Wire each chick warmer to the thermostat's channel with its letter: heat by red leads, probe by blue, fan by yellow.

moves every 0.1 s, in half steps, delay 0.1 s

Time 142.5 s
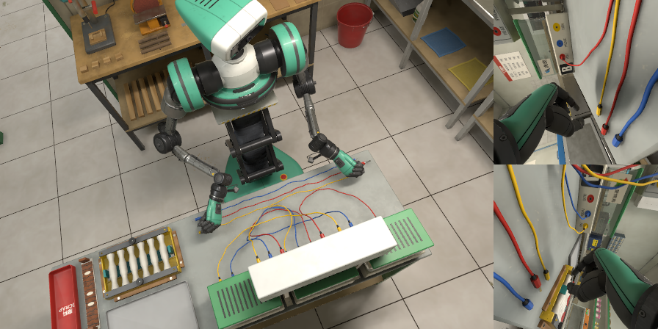C562 R408832348420552470535500406007t515531624i515563625m507544574r490540566l479539560e373807439 L576835409582553522474500597007t515469624i516437626m506456575r490459566l479461559e522814505

R492514502502508499500 L500504504500492500500
hold
hold
hold
R502514499 L499514498500496500500
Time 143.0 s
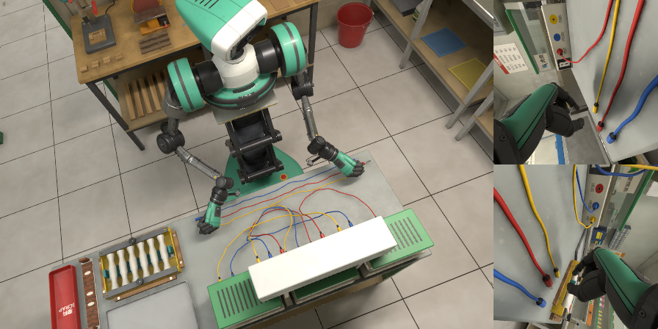C562 R407835349419553474530500405007t515531624i515563625m507544574r490540566l479539560e374807439 L575835410581553526469500595007t515469624i516437626m506456575r490459566l479461559e521815504

R502530499e502500499 L498528497500492500500
R503542498e504502500 L496540498500490500500e508500486
R502544496e507504500 L496544498500490500500e521496488
R505536497 L499536498e516498492
R504520495 L499524498
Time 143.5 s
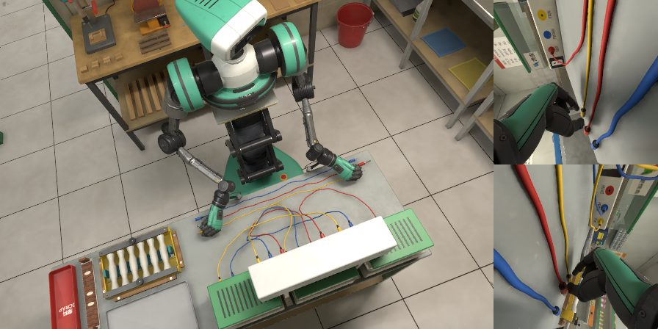C562 R407844348419553474530500405007t514531624i515563625m507544574r490540566l479539560e376808439 L575845410579552532462500593007t515469624i516437626m506456575r490459566l479461559e522815501

R501510497 L500510500
hold
L500504500501500502500
Rt501502500i500499500 Lt501497500i500504500
Rt501504500i501496500 Lt501495500i500506500
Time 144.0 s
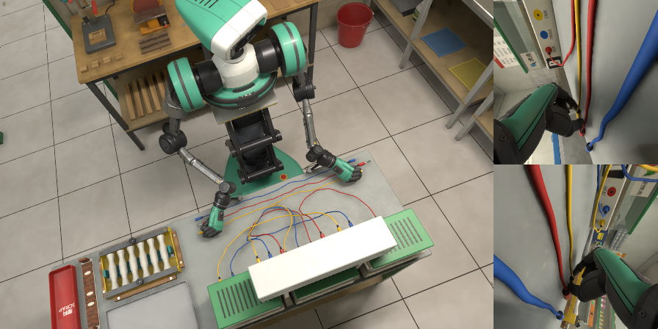C562 R408845348419553474530500405007t514531624i515562625m507544574r490540566l479539560e377808439 L575846410579553532462501593007t514469624i515437626m506456575r490459566l479461559e522815501

Li501507500
Rt501504500i501496500 Lt501495500i501508499
Rt501504500i501495500 Lt501495500i501509499
Ri501494500 Lt501500500
Rt500504500i501493500 Lt501495498i501510497m500500499
